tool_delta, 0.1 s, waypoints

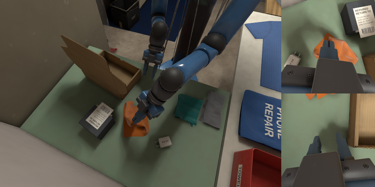R 30 614 442, -21 83 -52, -93 0 38, 38. L -28 544 172, -52 79 -32, -52 0 85, 2. Base. Camera 702, -2 88 47, 100 2 0

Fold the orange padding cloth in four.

R500500500 L488487534500500499498 B501500500
